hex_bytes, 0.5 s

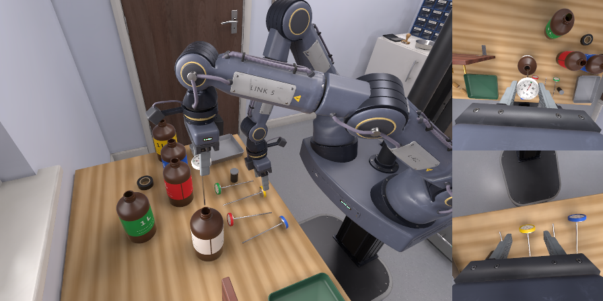R 128 681 643, 19 98 -6, 27 -11 -96, 66. L -56 395 429, -4 100 -1, -32 0 95, 43. Camera 764, 0 64 77, 100 0 0

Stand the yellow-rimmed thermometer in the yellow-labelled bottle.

7F37F78C58048057E16597F47F78FB8008007FFC20
